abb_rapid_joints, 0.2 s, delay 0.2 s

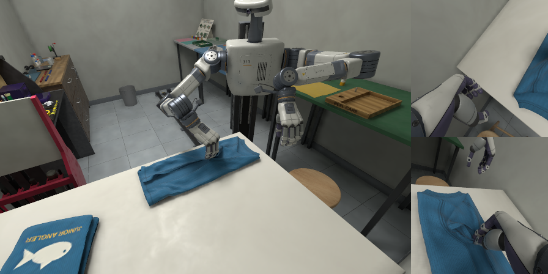R joints 49 43 -31 92 82 -83 -33, 580 -228 852, 2 4 -100, 45 89 4, 0, tips 15 42 126, 22 50 125, 2 50 127, -13 47 122, -28 49 110. L joints 100 27 -96 107 61 -83 88, 561 45 903, 0 0 -100, -100 -8 0, 42, tips 15 -18 124, 21 -75 126, 4 -76 125, -12 -76 122, -27 -78 109. Torso joints 569. Base. Camera 1184 -205 1362, -81 -6 -58, -4 100 -5
T_ROB_R: MoveAbsJ [48.7,43.3,-30.9,92.1,81.8,-82.8,-33.1], vmax, fine, tool0;
T_ROB_R: g_MoveTo 0.0;
T_ROB_R: Set_thumb [14.8,41.9,125.6];
T_ROB_R: Set_index [22.4,49.6,125.5];
T_ROB_R: Set_middle [2.4,50.4,127.1];
T_ROB_R: Set_ring [-12.6,47.3,121.9];
T_ROB_R: Set_little [-27.8,49.0,109.5];
T_ROB_L: MoveAbsJ [99.7,27.0,-96.3,107.3,60.5,-82.9,87.7], vmax, fine, tool0;
T_ROB_L: g_MoveTo 41.9;
T_ROB_L: Set_thumb [15.0,-18.5,124.5];
T_ROB_L: Set_index [21.3,-75.1,125.7];
T_ROB_L: Set_middle [3.7,-75.6,125.4];
T_ROB_L: Set_ring [-12.5,-76.1,121.8];
T_ROB_L: Set_little [-27.4,-77.7,109.0];
Set_torso [568.7];
Set_base [0.0,0.0,0.0];

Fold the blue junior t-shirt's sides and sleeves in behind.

T_ROB_R: MoveAbsJ [38.3,45.1,-22.4,93.6,89.6,-72.8,-41.4], vmax, fine, tool0;
T_ROB_R: Set_thumb [16.5,64.3,117.3];
T_ROB_R: Set_index [19.8,37.3,120.7];
T_ROB_R: Set_middle [4.2,41.5,122.8];
T_ROB_R: Set_ring [-12.6,47.4,121.9];
T_ROB_R: Set_little [-27.6,49.4,108.7];
T_ROB_L: g_MoveTo 42.1;
T_ROB_L: Set_thumb [14.9,-18.8,124.1];
T_ROB_L: Set_index [21.3,-74.5,125.2];
T_ROB_L: Set_middle [3.6,-75.6,125.4];
T_ROB_L: Set_ring [-12.5,-75.9,121.7];
T_ROB_L: Set_little [-27.3,-78.1,108.7];
Set_base [-0.1,0.0,0.0];
